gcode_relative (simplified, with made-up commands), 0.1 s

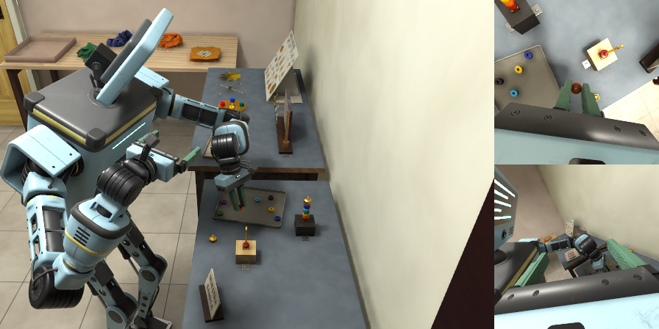R 411 -158 461, 5 100 -7, 99 -5 -14, 110. L 496 57 130, 29 -12 -95, -38 -92 0, 20. Base. Camera 900 -931 1014, -30 77 -56, 93 37 1

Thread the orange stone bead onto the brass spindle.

T2 G91 G1 X13.8 Y-17.5 Z7.9 A-0.1 B0.2 C-1.2 S0.0
